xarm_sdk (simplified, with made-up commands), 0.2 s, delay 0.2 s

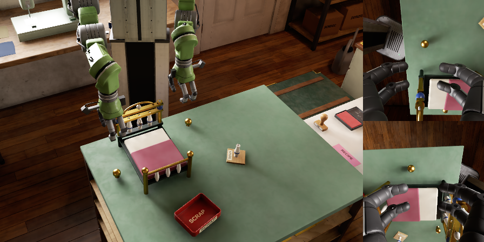R 546 -67 180, 1 0 -100, -90 -43 -1, 49, tips 18 -32 131, 18 33 131, -18 33 131, -18 -32 131. L 343 179 169, 0 0 -100, 91 42 0, 50, tips 18 33 131, 18 -33 131, -18 -33 131, -18 33 131. Base. Camera 1484 97 1117, -72 5 -69, 4 100 3
right.set_servo_cartesian([545.8, -67.3, 180.2, -179.2, -0.2, -64.7])
right.set_gripper_position(332)
right.move_thumb(18.2, -32.2, 131.4)
right.move_index(18.4, 33.0, 131.1)
right.move_middle(-18.4, 32.9, 131.1)
right.move_ring(-18.4, -32.5, 131.0)
left.set_servo_cartesian([342.6, 179.0, 168.9, 180.0, -0.1, 115.0])
left.set_gripper_position(335)
left.move_thumb(18.3, 32.6, 131.1)
left.move_index(18.4, -33.0, 131.3)
left.move_middle(-18.4, -32.8, 131.1)
left.move_ring(-18.4, 32.6, 131.4)
base.move(0.0, 0.0, 0.0)

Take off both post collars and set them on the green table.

right.set_servo_cartesian([465.9, -77.3, 183.3, -180.0, 0.0, -64.7])
right.move_thumb(17.9, -33.0, 131.4)
right.move_index(18.4, 33.2, 131.1)
right.move_middle(-18.4, 32.6, 131.0)
right.move_ring(-18.4, -33.0, 131.1)
left.set_servo_cartesian([365.6, 117.5, 183.5, 180.0, 0.1, 115.1])
left.move_thumb(18.3, 33.3, 131.9)
left.move_index(18.4, -32.9, 131.2)
left.move_middle(-18.4, -32.7, 131.0)
left.move_ring(-18.4, 33.1, 131.3)
base.move(-0.1, 0.0, 0.0)
